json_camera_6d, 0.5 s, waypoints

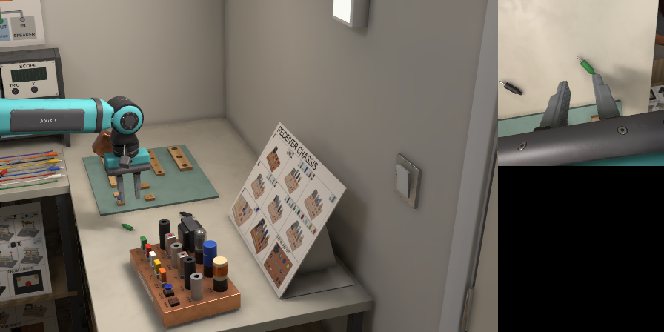R -315 77 1820, 0 91 41, -94 15 -32, 30. Base. Camera 948, 0 -91 -42
{"arm": {"position": [-0.315, 0.077, 1.820], "rotation": [0.352, 0.386, -0.853, -0.936, 0.147, -0.319], "gripper": 0.030}, "base": [0.000, 0.000, 0.000]}

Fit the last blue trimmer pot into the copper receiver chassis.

{"arm": {"position": [-0.363, 0.043, 1.938], "rotation": [0.336, 0.396, -0.855, -0.942, 0.142, -0.305], "gripper": 0.030}, "base": [0.000, 0.000, 0.000]}
